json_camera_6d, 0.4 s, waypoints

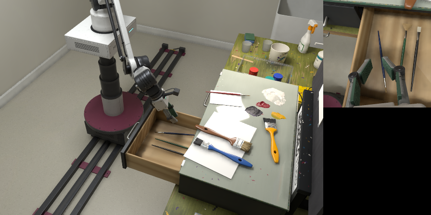R 60 48 1341, 51 65 57, -6 68 -73, 25. Camera 1051, 1 -73 -68
{"arm": {"position": [0.060, 0.048, 1.341], "rotation": [0.859, -0.336, -0.387, -0.061, 0.683, -0.728], "gripper": 0.025}}

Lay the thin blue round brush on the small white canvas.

{"arm": {"position": [0.066, 0.121, 1.394], "rotation": [0.797, -0.396, -0.457, -0.078, 0.682, -0.727], "gripper": 0.025}}
